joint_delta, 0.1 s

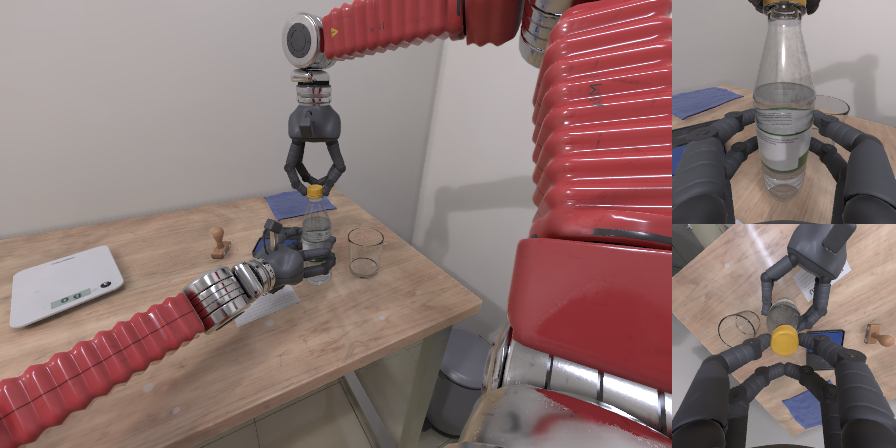R joints -6 138 11 93 -43 82 155, 472 -434 213, 0 0 -100, 81 58 0, 24, tips 19 -19 146, 18 21 147, -18 5 142, -18 -5 142. L joints 85 -11 -93 75 -143 6 -48, 458 -414 92, 11 -98 -13, -99 -11 0, 53, tips 18 35 146, 18 -34 146, -18 -34 146, -18 35 146. Torso joints 334. Camera 116 -70 404, 56 -67 -48, -77 -64 0

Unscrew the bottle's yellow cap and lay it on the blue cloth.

R491490518498489509426485t500525489i500463481m500479488r500521488 L499500501500499500499485t500487497i500521495m500521495r500478495
